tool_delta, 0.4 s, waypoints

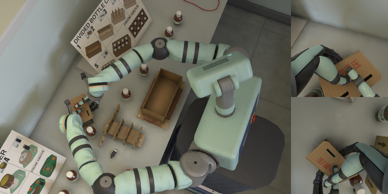R -275 1256 418, -76 53 -37, 51 84 16, 79, tips 13 -6 105, 18 86 105, 4 86 105. L -310 1270 400, 32 69 65, 79 -57 22, 47, tips 13 -9 105, 18 -67 105, 3 -70 105. Base. Camera 1326, 0 94 35, 100 0 0

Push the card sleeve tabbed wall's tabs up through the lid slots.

R500498501501500500486t501500500i500492501m500492500 L495502510521498512485t499497500i500500500m499508499
